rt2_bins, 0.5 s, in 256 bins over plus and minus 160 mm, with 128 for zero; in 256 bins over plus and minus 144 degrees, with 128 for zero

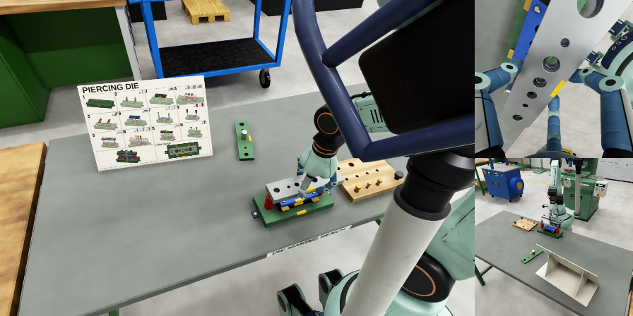R 240 95 162, 0 0 -100, -100 -1 0, 58, tips 0 -52 146, 22 16 145, -27 16 145. Base. Camera -116 460 759, 64 -25 -73, -34 -94 3

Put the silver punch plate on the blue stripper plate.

0 150 122 121 128 126 128 180 128 128 128 128 128 128 128 128 128 128 128 128
